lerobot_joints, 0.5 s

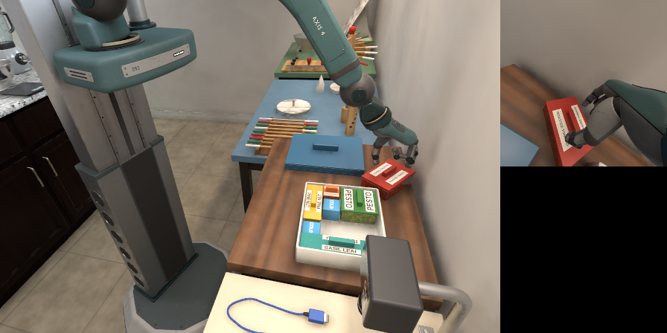R joints -24 74 72 -4 8, 674 294 79, -2 8 -100, 95 30 1, 41, tips 15 8 124, 15 85 125, 6 44 74. Torso joints 881. Base. Camera 746 -420 538, -49 65 -58, 83 56 -7
{"j1.pos": -23.9, "j2.pos": 74.4, "j3.pos": 72.4, "j4.pos": -4.4, "j5.pos": 8.1, "grip.pos": 43, "thumb_x.pos": 15.4, "thumb_y.pos": 8.4, "thumb_z.pos": 124.1, "index_x.pos": 15.3, "index_y.pos": 84.8, "index_z.pos": 125.5, "middle_x.pos": 6.4, "middle_y.pos": 43.7, "middle_z.pos": 73.8, "t1.pos": 881.5, "forward.pos": 0.0, "left.pos": 0.0, "turn_left.pos": 0.0}

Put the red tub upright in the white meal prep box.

{"j1.pos": -25.8, "j2.pos": 74.1, "j3.pos": 73.4, "j4.pos": -7.6, "j5.pos": -25.1, "grip.pos": 42, "thumb_x.pos": 15.5, "thumb_y.pos": 8.7, "thumb_z.pos": 124.1, "index_x.pos": 15.4, "index_y.pos": 85.0, "index_z.pos": 125.5, "middle_x.pos": 6.4, "middle_y.pos": 43.4, "middle_z.pos": 73.6, "t1.pos": 881.5, "forward.pos": -0.2, "left.pos": 0.0, "turn_left.pos": 0.0}
